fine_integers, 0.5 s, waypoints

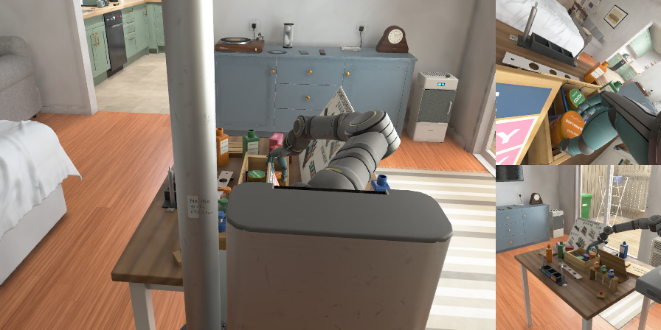R 628 62 100, -2 0 -100, 77 64 -1, 44, tips 12 9 105, 18 66 105, 3 65 105. Base. Camera -500 57 692, 89 8 -44, 9 -100 1
62831,6152,9960,-13331,-28247,50,4420,1241,893,10480,1781,6627,10549,304,6519,10529,0,0,0

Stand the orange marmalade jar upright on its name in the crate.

62858,6175,8118,-13340,-28247,39,2965,1262,1705,10445,1759,6114,10504,322,6303,10529,1,-1,1
